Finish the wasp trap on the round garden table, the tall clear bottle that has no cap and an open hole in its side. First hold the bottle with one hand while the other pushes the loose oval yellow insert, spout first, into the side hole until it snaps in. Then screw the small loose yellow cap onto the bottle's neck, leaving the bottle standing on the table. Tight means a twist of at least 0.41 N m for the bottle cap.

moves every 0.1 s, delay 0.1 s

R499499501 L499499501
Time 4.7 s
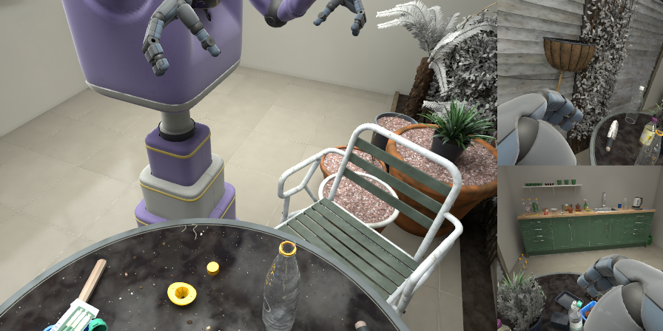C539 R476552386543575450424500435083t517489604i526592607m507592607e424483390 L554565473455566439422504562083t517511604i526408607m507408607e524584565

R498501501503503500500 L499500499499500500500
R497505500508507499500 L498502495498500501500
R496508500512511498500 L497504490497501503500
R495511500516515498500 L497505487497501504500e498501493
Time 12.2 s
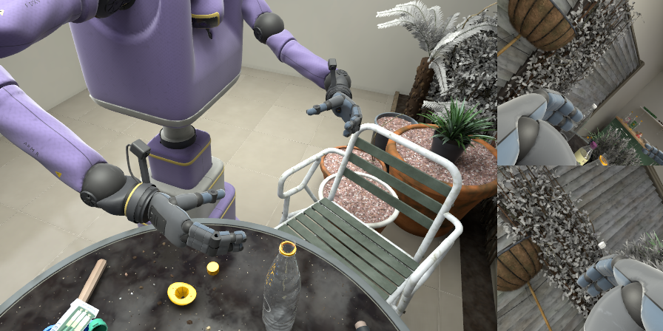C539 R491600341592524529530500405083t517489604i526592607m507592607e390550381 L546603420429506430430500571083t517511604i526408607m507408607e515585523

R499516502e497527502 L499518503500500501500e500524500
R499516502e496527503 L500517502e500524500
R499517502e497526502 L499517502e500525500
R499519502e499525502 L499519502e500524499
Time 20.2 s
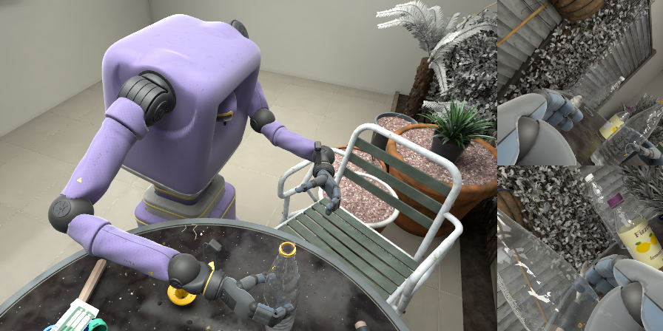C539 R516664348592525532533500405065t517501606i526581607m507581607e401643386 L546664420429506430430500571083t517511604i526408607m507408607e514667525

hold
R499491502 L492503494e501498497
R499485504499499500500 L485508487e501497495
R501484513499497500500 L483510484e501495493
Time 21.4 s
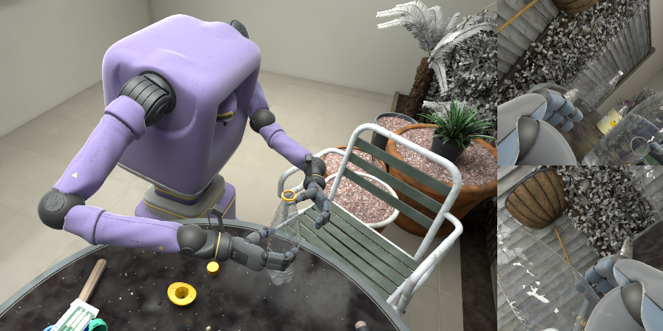C539 R520658378580524555557500418065t517501606i526581607m507581607e399637384 L538669413429506430430500571083t517511604i526408607m507408607e513666522

R504499540500489500500
R503503535500490500500
R502507527500493500500
R501510515500496500500
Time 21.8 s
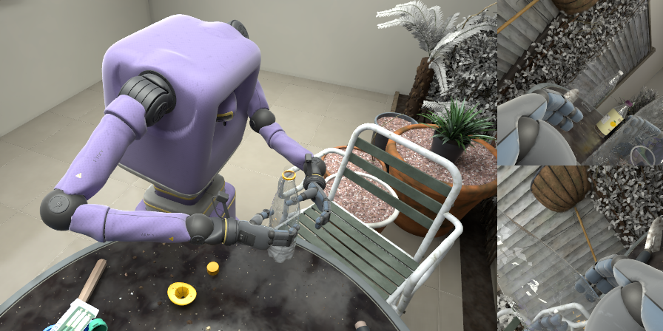C539 R521659394570524567569500427065t517501606i526581607m507581607e401635382 L538669413429506430430500571083t517511604i526408607m507408607e513666522

R500510506
R499505501
hold
hold
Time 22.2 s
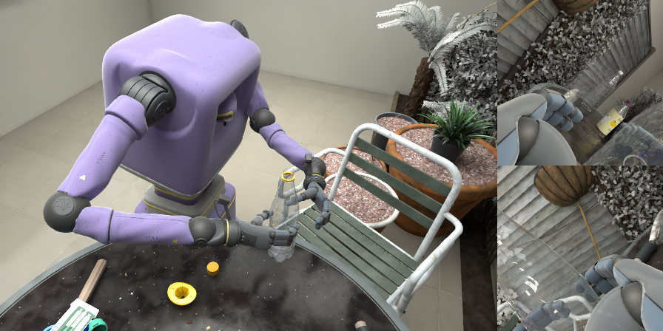C539 R522663396569524568570500429065t517501606i526581607m507581607e403636381 L538669413429506430430500571083t517511604i526408607m507408607e513666522

hold
hold
L500498502
L500497503
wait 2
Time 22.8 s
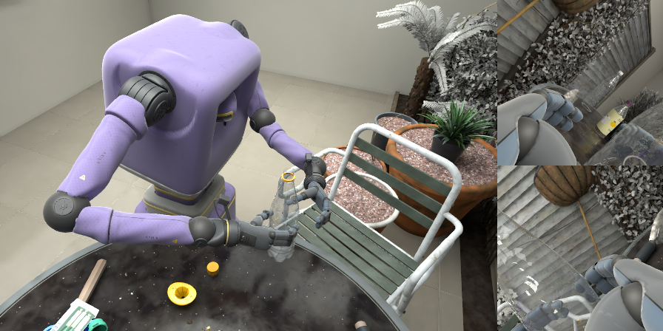C539 R521663396569524568570500429065t517501606i526581607m507581607e403636381 L539669413429506430430500571083t517511604i526408607m507408607e513666523

hold
R499499502
R499501502
R499503501
R500503501 L499498501
R500503501
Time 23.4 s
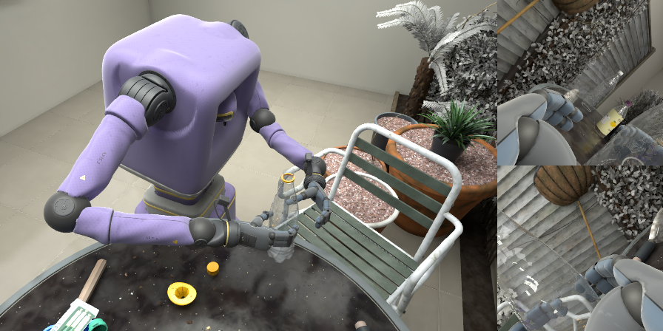C539 R521664396569524568570500429065t517501606i526581607m507581607e403636381 L539669413429506430430500571083t517511604i526408607m507408607e513666523

R499498501
hold
hold
hold
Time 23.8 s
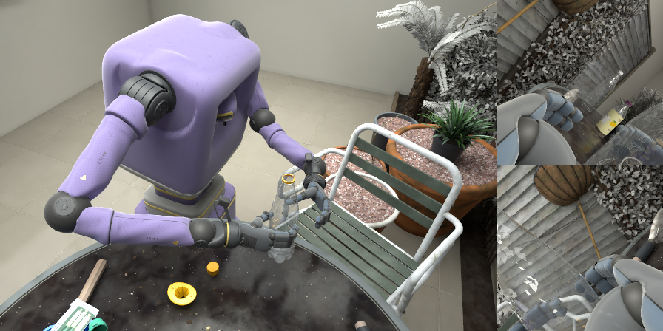C539 R522664396569524568570500429065t517501606i526581607m507581607e404636381 L539669413429506430430500571083t517511604i526408607m507408607e513666523

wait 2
Rt500513500i500490500m500495500
Rt500505500i500496500m500498500
Rt500499500i500501500m500501500
Rt500498500i500503500m500503500
Rt500496500i500505500m500505500
Rt500490499i500510500m500510500
Rt500490498m500508500
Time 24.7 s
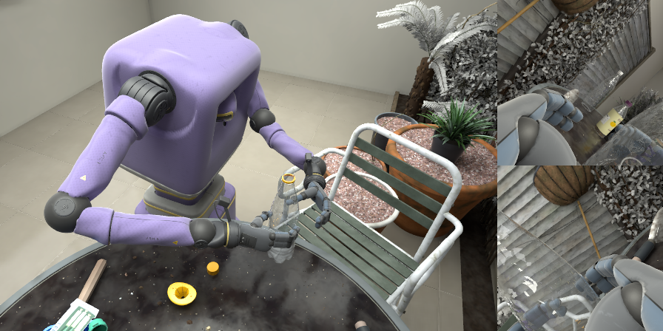C539 R522664396569524568570500429071t517497605i526584607m507584607e403636381 L539669413429506430430500571083t517511604i526408607m507408607e513666523

Rt500494499i500505500
R499498502
hold
hold
hold
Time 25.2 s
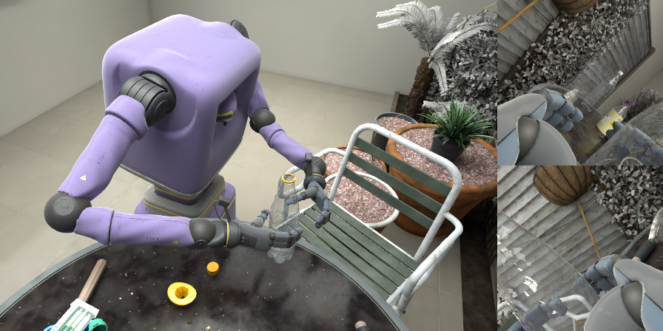C539 R522664396569524568570500429083t517489604i526592607m507592607e403636381 L539669413429506430430500571083t517511604i526408607m507408607e513666523

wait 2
R499498501
R495498497
R489499491
R483499485
R480498482
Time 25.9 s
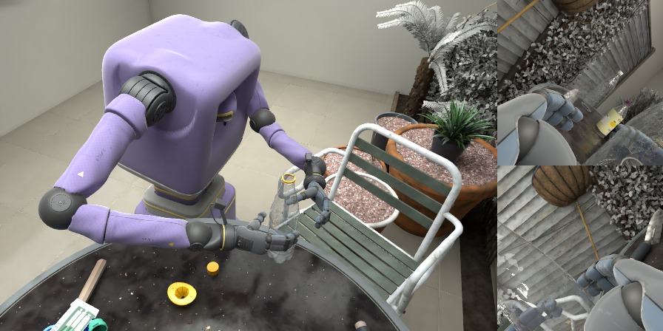C539 R518665393569524568570500429083t517489604i526592607m507592607e403632380 L539669413429506430430500571083t517511604i526408607m507408607e513666523

R481498484
R484498488e501475494
R490498494e500489498
hold
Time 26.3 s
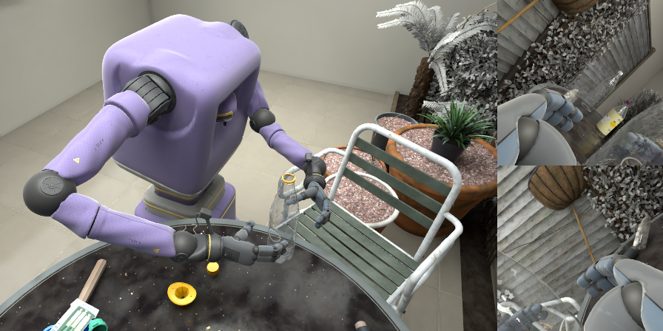C539 R511665386569525568570500429083t517489604i526592607m507592607e402618376 L539669413429506430430500571083t517511604i526408607m507408607e513666523

hold
R499497501
hold
R498498501 Le507498502
Le514497507
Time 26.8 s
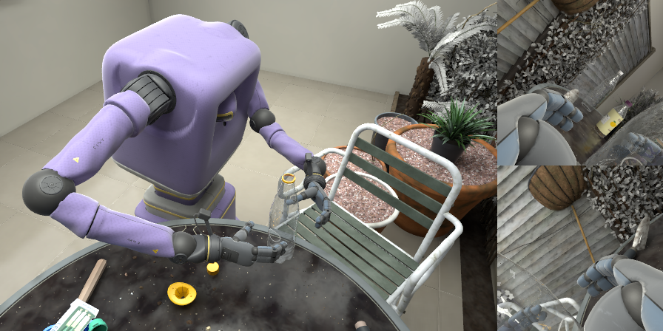C539 R511664385569524568570500429083t517489604i526592607m507592607e402617376 L538669413429506430430500571083t517511604i526408607m507408607e513666523

L500498502e518496508
Le518495508
Le517493506
Le516492505
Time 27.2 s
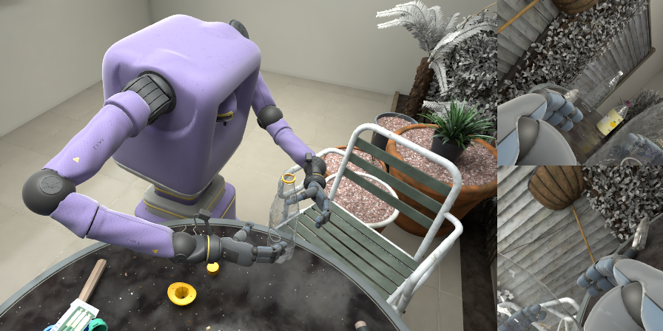C539 R511665385569524568570500429083t517489604i526592607m507592607e402617376 L538669413429506430430500571083t517511604i526408607m507408607e520665527

L500498502e515492504
Le514492503
L500498501e513492502
L500498501e512492502
